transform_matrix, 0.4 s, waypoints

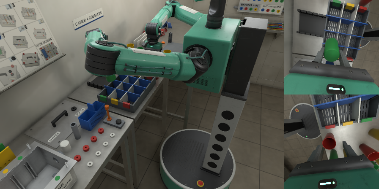R 406 -57 999, 0 -2 -100, 100 5 0, 74. L 546 246 1061, 0 -24 -97, -100 -5 1, 48. Base. Camera -105 993 1618, 40 -68 -61, -88 -48 -4
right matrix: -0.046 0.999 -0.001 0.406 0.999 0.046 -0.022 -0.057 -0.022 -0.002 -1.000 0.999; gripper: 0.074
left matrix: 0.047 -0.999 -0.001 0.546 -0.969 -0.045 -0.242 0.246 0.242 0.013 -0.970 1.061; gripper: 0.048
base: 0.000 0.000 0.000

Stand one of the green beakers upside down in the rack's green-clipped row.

right matrix: -0.054 0.999 0.011 0.393 0.977 0.055 -0.208 -0.059 -0.208 -0.001 -0.978 0.987
left matrix: 0.048 -0.999 -0.014 0.555 -0.999 -0.047 -0.011 0.276 0.010 0.014 -1.000 1.034; gripper: 0.038
